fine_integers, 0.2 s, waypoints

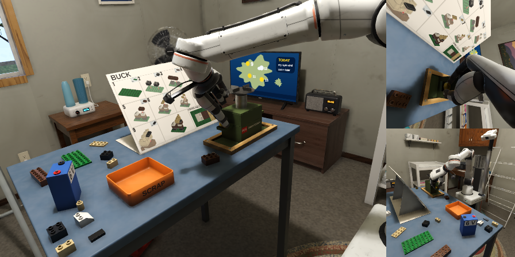R 603 89 96, -25 -44 -86, 87 -49 -1, 9, tips 22 44 176, 22 86 178, 9 62 102, -14 57 90, -30 56 81. Base. Camera 57 679 398, 71 -60 -37, -67 -74 -9
60325,8943,9618,24119,14217,-6663,919,2206,4354,17590,2205,8620,17767,919,6184,10151,-1372,5686,9022,-2998,5636,8141,0,0,0

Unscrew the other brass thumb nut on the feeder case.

60188,9080,9662,20798,17972,-5508,0,2217,5546,17314,2400,7250,17372,919,6202,9713,-1373,5693,8629,-2899,5733,7807,2,4,4
